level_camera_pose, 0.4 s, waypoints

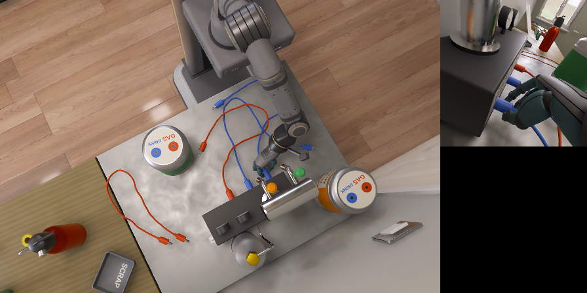R 146 1082 104, 15 92 -37, -93 1 -37, 10, tips 11 27 104, 21 52 107, 1 47 106. Base. Camera 1146, 0 99 17, 100 0 0
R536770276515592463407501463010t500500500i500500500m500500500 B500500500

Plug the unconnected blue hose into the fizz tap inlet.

R536771277517591463408501462018t502493501i497507499m502510500
